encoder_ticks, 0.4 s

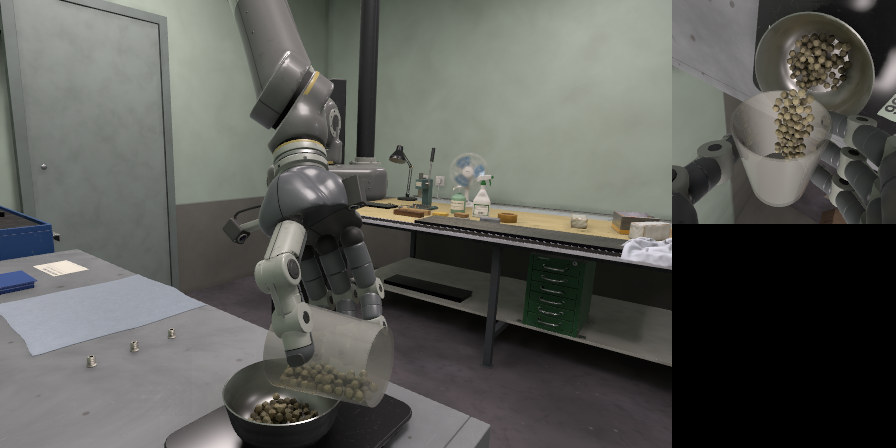R joints 29 47 33 97 -51 16 -123, 782 -16 1027, 53 12 -84, -75 52 -40, 69, tips 0 -50 176, 30 43 178, 0 42 178, -30 39 178. Torso joints 878. Camera 1154 -46 1206, -98 10 -18, 10 100 2
2376,2578,2420,3150,1470,2231,647,69,0,-50,176,30,43,178,0,42,178,-30,39,178,878

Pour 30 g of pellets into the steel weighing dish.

2260,2579,2361,3064,1421,2426,600,54,0,-36,174,30,35,177,0,34,177,-30,31,177,878
